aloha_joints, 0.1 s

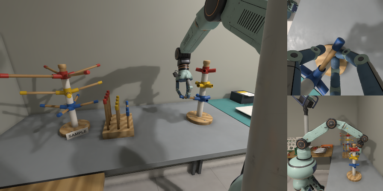R joints 3 46 70 2 80 -7, 511 -19 152, -39 5 -92, 92 7 -39, 17, tips 0 -30 147, 8 5 147, -8 5 147. Torso joints 285. Base. Camera -135 335 401, 93 -16 -33, -18 -98 -2
[0.050, 0.811, 1.220, 0.037, 1.390, -0.127, 0.12, 0.000, -0.030, 0.147, 0.008, 0.005, 0.147, -0.008, 0.005, 0.147, 0.285, 0.000, 0.000, 0.000]

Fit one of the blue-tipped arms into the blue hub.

[0.050, 0.811, 1.218, 0.037, 1.392, -0.128, 0.12, 0.000, -0.031, 0.147, 0.008, 0.006, 0.146, -0.008, 0.005, 0.146, 0.285, 0.000, 0.000, 0.000]
